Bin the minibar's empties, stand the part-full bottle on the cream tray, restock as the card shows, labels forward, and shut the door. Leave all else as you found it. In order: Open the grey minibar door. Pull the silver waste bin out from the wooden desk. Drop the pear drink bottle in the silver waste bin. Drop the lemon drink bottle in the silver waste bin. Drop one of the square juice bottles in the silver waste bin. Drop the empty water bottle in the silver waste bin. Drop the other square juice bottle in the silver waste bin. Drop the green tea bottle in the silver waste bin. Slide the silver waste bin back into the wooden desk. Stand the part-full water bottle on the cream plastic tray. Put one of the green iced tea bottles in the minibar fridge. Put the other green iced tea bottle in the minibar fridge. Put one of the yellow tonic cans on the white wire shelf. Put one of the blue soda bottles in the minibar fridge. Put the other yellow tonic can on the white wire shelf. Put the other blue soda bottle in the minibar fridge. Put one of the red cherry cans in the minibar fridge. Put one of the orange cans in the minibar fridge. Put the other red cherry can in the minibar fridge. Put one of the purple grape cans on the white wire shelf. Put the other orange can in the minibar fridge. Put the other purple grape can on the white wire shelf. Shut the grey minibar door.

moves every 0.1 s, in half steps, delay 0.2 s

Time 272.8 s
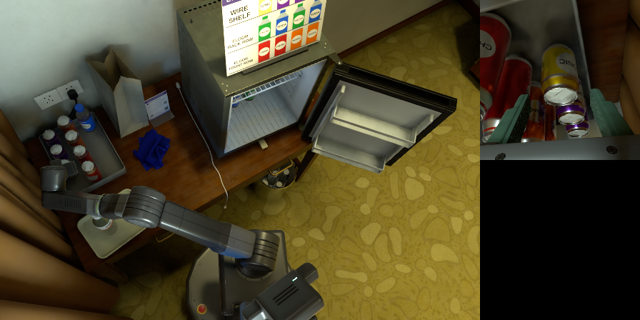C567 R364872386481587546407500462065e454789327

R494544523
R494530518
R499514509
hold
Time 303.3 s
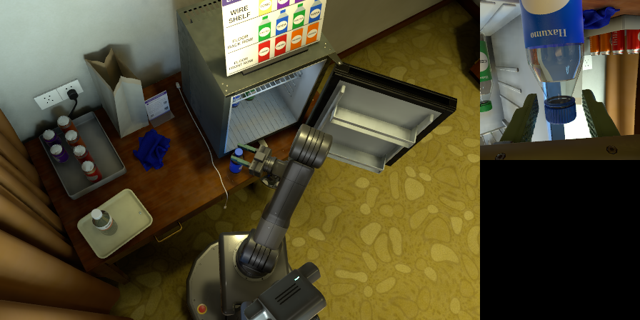C567 R524857403413512548451500413048e572757366

hold
hold
hold
hold
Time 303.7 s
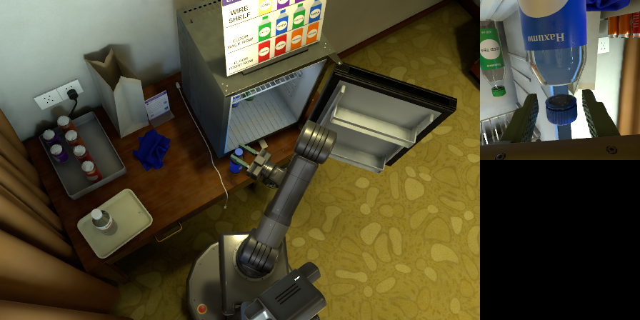C567 R525857403416505554446500416048e574759368

hold
R497500498
hold
hold
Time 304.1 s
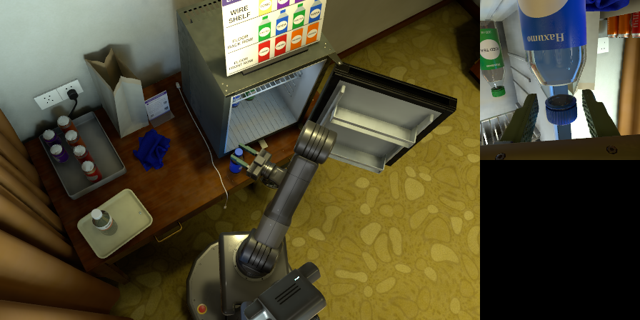C567 R524857403416505554446500416048e574759368

R500498497
hold
R500498497500500500475
hold
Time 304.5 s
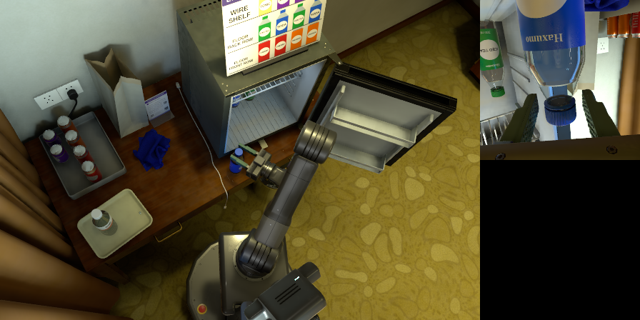C567 R524857403416505554446500416048e574759368

hold
R498500499
hold
hold
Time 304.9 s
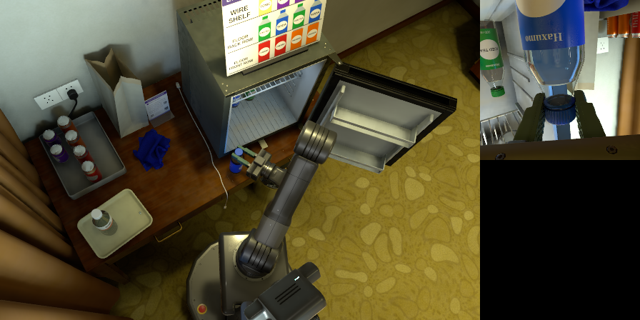C567 R524857403416505554446500416030e574759368

hold
hold
R498472499
R500444500
R503430500500502500500
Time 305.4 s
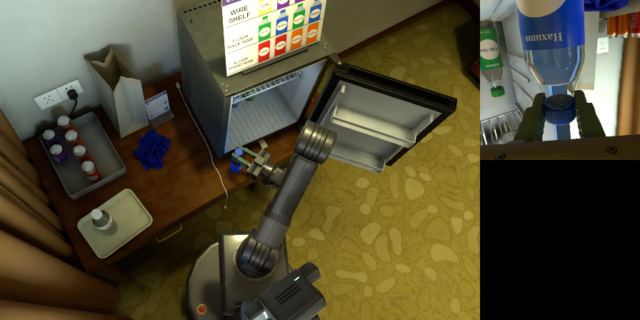C567 R524856403416505554446500416030e573757366

R511434508502508501500
R540454531502524501500
R571476555500540500500
R600490576500554500500
